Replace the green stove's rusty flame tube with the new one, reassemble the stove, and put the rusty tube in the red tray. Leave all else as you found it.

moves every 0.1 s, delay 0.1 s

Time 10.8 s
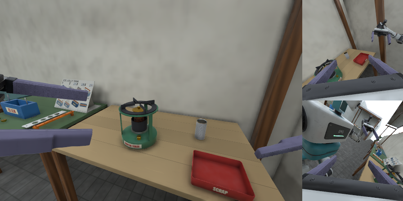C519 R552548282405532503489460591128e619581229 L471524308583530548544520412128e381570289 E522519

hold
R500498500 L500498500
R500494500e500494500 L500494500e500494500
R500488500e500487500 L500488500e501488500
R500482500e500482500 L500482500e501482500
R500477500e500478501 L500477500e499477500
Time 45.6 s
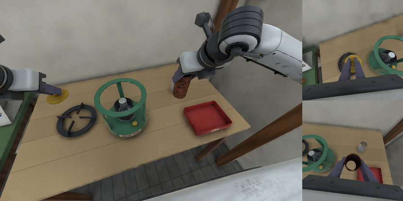C550 R534581347489583554598500521057e612550299 L414583332496582557600501506014e373560242 E487550

R546527502500511500500
R546527502499511499500
R546527502499510499500
R545529502500510500500
R543531501500510500500
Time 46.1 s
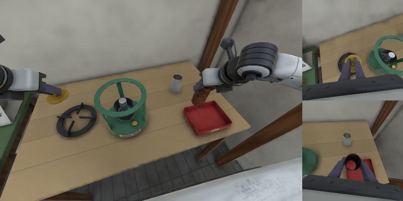C550 R560597349500584555600500500057e627548280 L414583332496582557600501506014e373560242 E487550

R537535501500509500500
R529538501500507500500
R519538501500505499500
R509535500500504499500
R503528500
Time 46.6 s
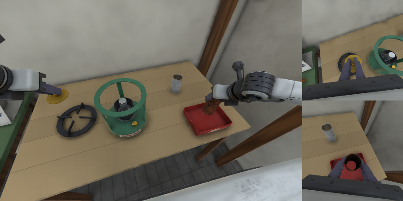C550 R578616349508584554599500485057e632545270 L414583332496582557600501506014e373560242 E487550

R501520500
R499514499
R499509500
R500505500
hold
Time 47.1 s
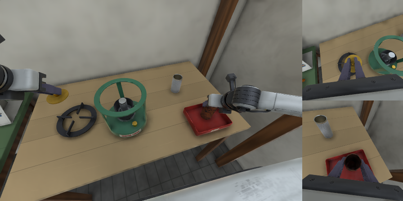C550 R579627349510584554599499483057e631549272 L414583332496582557600501506014e373560242 E487550

hold
R500501499500500500528
hold
hold
R500501500
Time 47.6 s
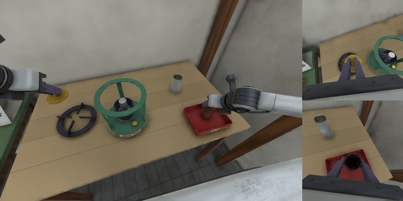C550 R579627349510584554599499483071e631549271 L414583332496582557600501506014e373560242 E487550

hold
hold
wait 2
R500486500
R500472500
R499465502
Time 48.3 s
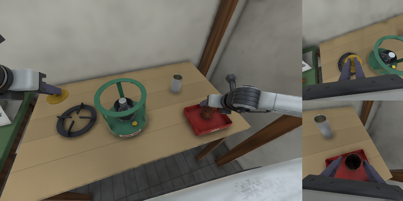C550 R578625349510584554599500483085e631549271 L414583332496582557600501506014e373560242 E487550

R496466505500499500500
R488472516501497500500
R480480527501495500500
R472489536501494500500
R468495542502493500500e477519534
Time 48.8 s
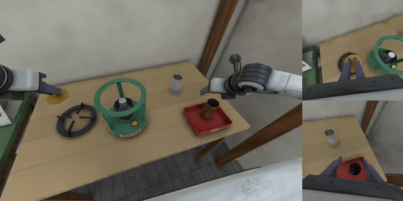C550 R574609356507583555599500488085e630548275 L414583332496582557600501506014e373560242 E487550

R466498544503492501500
R466499543503492501500
R466500543503492500500
R467500543503492500500
R471501538503493500500
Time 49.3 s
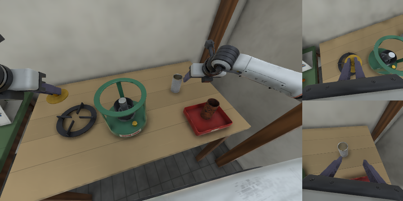C550 R555607379499581558600500502085e615558293 L414582332496582557600501506014e373560242 E487550

R476502532503495500500
R482504524502497500500
R487506517501498500500
R492507510501498500500
R496507505
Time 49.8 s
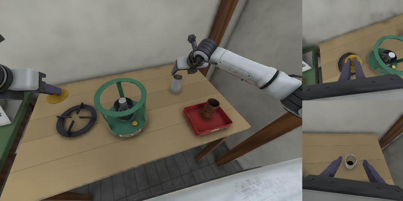C550 R543609395494580560599500511085e602561303 L414583332496582557600501506014e374560242 E487550

R499505502
hold
R500500500
hold
R500501500
R500510503
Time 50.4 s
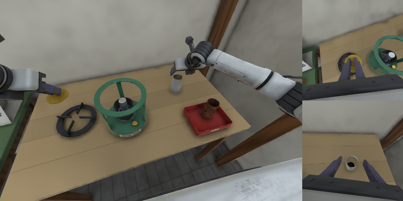C550 R542611396493579561599500512085e601562303 L414583332496582557600501506014e373560242 E487550

R499520505
R499526506
R499527506
R499523505
R499517504
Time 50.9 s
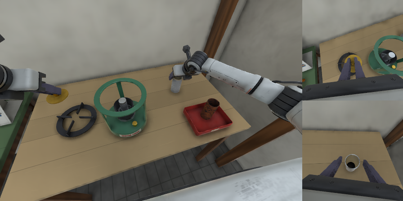C550 R542623399493579560599500512085e598566303 L414583332496582557600501506014e373560242 E487550

R500512503
R500509502
hold
R500501500
hold
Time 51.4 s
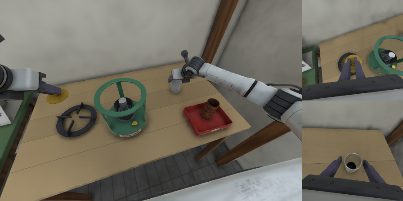C550 R542628400493579561599500512085e596569303 L414583332496582557600501506014e373560242 E487550

hold
R500500500500500501460
R500500500500500501460
R500500500500500500460
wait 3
R500500500500500500460
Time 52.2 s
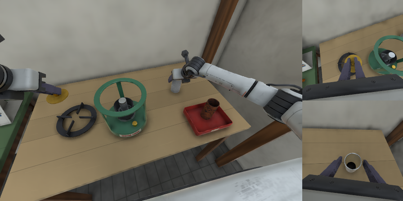C550 R542628400493579561599500512079e596569303 L414583332496582557600501506014e373560242 E487550

R500500500500500500460
R500500500500500500490
R500500500500500500490
R500500500500500500490
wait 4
R500489500e503493502
R499477500e505488503
R497464498500498500500
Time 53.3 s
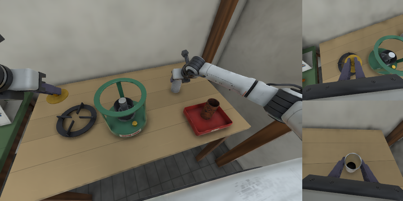C550 R541626400493579561599500512057e596567303 L414582332496582557600501506014e373560242 E487550

R492456494500496500500
R484454488500495500500
R477457482500494500500
R472460478500493500500
R469462477500492500500
